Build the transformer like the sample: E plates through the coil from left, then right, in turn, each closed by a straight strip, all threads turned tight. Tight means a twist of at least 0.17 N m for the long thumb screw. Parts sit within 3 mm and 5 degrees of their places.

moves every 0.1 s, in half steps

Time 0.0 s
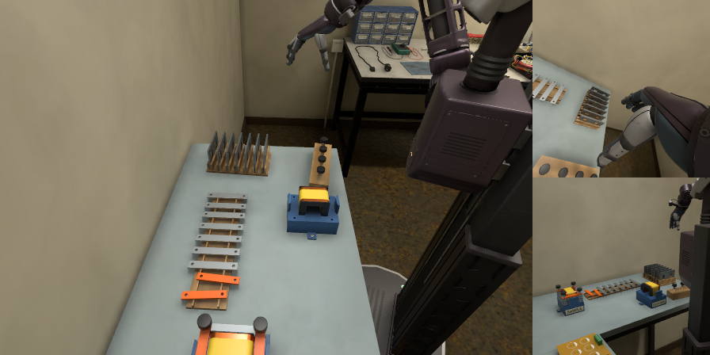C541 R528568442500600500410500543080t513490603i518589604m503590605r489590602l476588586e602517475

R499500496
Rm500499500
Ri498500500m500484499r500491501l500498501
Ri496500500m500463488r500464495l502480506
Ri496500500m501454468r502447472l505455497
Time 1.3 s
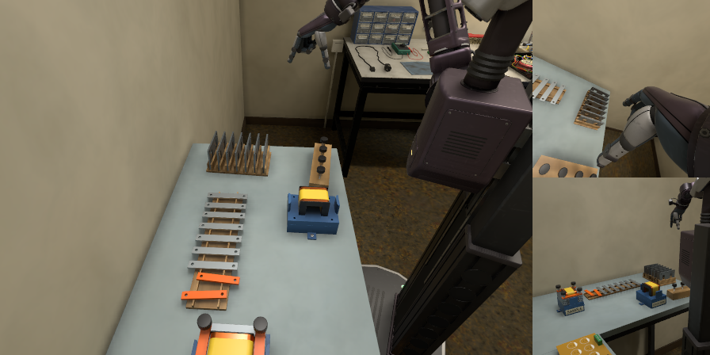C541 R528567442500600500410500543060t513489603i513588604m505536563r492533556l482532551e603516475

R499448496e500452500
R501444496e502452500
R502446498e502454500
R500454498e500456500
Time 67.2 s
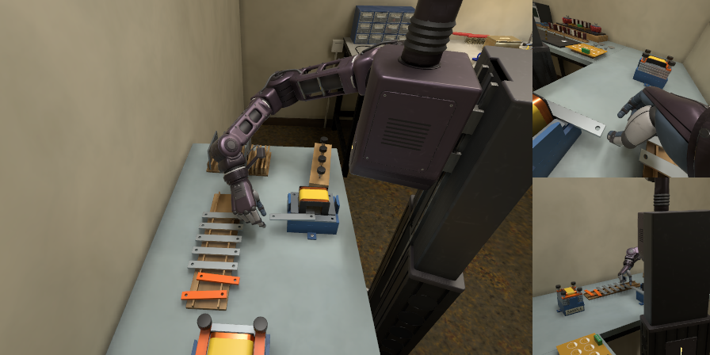C541 R500646381548588497498497400015t513519604i513559606m506537562r492533554l482533550e515592457

R534510497r500500501
R548504495
R554500495r500501501
R552500495
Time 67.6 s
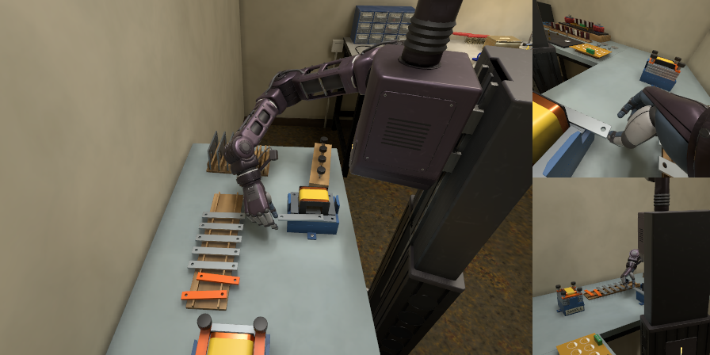C541 R509647380547588497498497400016t513519604i513559606m506537562r492533555l482533550e518593460

R546500497
R540500496
R530500497e505496510
R518500496
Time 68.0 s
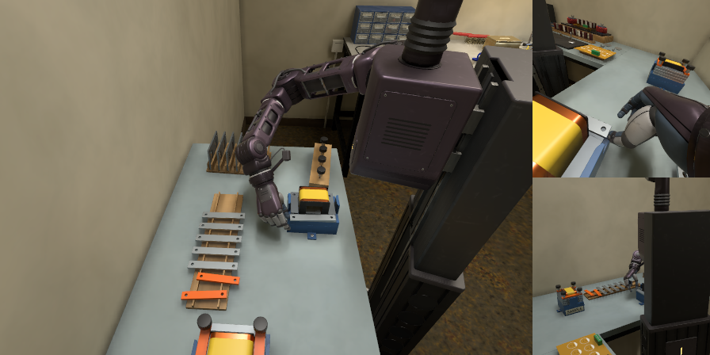C541 R516647380547588497498498400016t513520604i513559606m506537562r492534555l482533550e520593462

R508498497
R502498496
R488490497
R476476496
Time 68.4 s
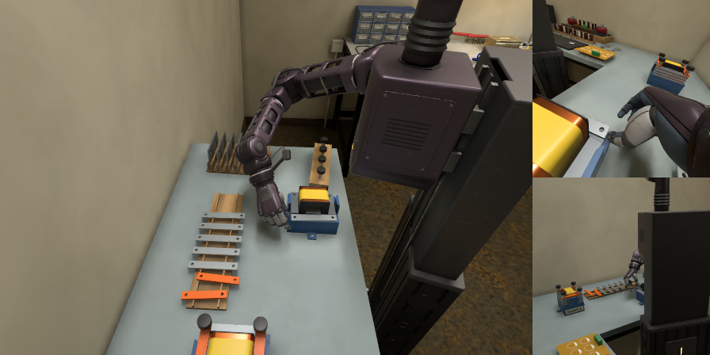C541 R515646380548588497498497400016t513519604i513559606m506537562r492534555l482533550e520593462

R469456493
R477440488
R484424485
R497422486e482454500
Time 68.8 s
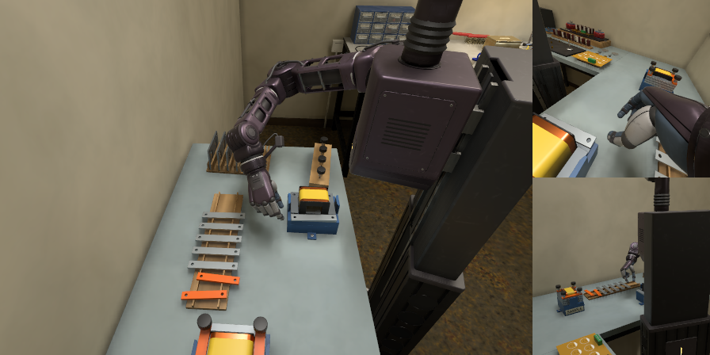C541 R511633378547588497498497400016t513519604i513559606m506537562r492534555l482533550e516587462

R501446490
hold
hold
R500500498
hold
